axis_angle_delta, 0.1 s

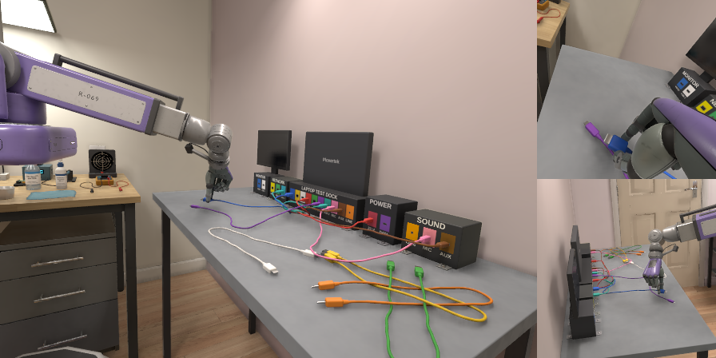R 551 44 42, -21 5 -98, 43 90 -5, 0, tips 15 34 122, 16 63 122, 7 32 71, -8 28 65, -16 31 57. Base. Camera 405 -894 248, 35 93 -14, 94 -34 5

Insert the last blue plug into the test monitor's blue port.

position: 2.4 5.0 0.7; rotation: 0.01 -0.05 -1.00 9.5; thumb: 0.2 1.7 -0.6; index: 0.3 -1.7 -0.4; middle: 0.0 0.0 -0.2; ring: 0.0 0.0 -0.2; little: 0.0 -0.1 0.1
base: 0.0 0.0 0.0
